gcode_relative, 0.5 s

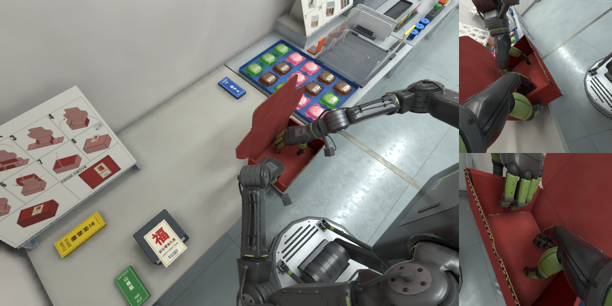R 444 -46 798, 1 0 -100, 73 68 1, 58, tips 16 8 125, 21 83 126, 4 80 126, -12 83 121, -28 85 109. L 397 102 820, 0 -1 -100, -13 99 -1, 20, tips 16 -36 122, 21 -71 125, 4 -72 125, -12 -74 122, -27 -69 109. Base. Camera 249 422 1597, 37 -31 -87, -64 -77 0

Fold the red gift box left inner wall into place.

T1 G91 G1 X-6.1 Y-2.0 Z-12.3 A-0.5 B1.1 C0.0 S56.7
T1 M100 (thumb) -0.4 2.3 -1.1
T1 M100 (middle) 0.0 2.4 -0.2
T2 G91 G1 X0.1 Y0.3 Z0.3 A0.0 B0.0 C0.0 S4.3
T2 M100 (thumb) 0.7 -6.3 -1.3
T2 M100 (index) 0.3 2.4 -0.2
T2 M100 (middle) 0.9 1.5 -0.1
T2 M100 (ring) 0.0 2.2 -1.0
